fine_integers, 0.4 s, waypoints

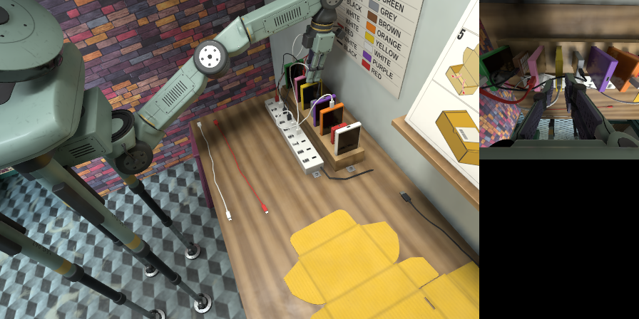R 846 80 191, -23 -1 -97, 2 -100 0, 20. Base. Camera 497 -696 798, 3 66 -75, 94 -28 -20
84649,8010,19076,31152,258,-3650,2028,0,0,0

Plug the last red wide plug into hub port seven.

82731,8578,25076,31366,1711,-582,5024,0,1,-1
